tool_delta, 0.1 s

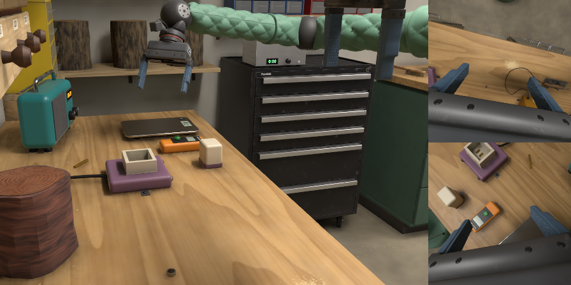R -136 217 1131, -15 86 -49, -97 -5 22, 110. L 194 78 592, 0 100 0, 30 0 -95, 110. Camera 383, 0 31 95, 100 -1 0

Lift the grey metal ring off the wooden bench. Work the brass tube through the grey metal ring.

R517504504500499504500 L500500500500500500500
